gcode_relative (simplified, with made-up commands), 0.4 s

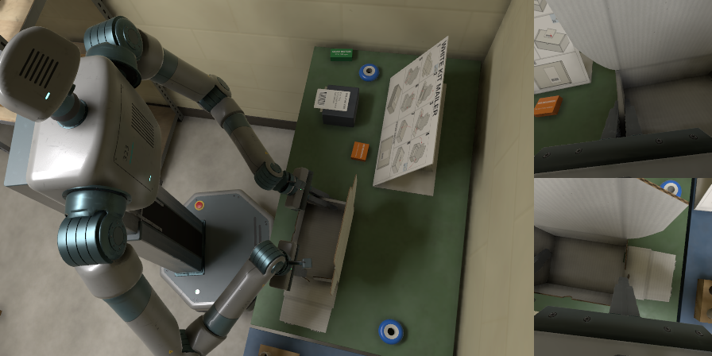R 444 -245 89, 24 0 -97, -28 -96 -6, 0. L 553 -21 32, 71 -20 -68, -30 -95 -3, 9. Camera 573 -472 1483, -15 36 -92, 98 -3 -17

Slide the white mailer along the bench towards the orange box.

T1 G91 G1 X4.7 Y-1.2 Z-0.4
T2 G91 G1 X0.2 Y0.3 Z0.0 A0.0 B0.0 C0.0 S0.0
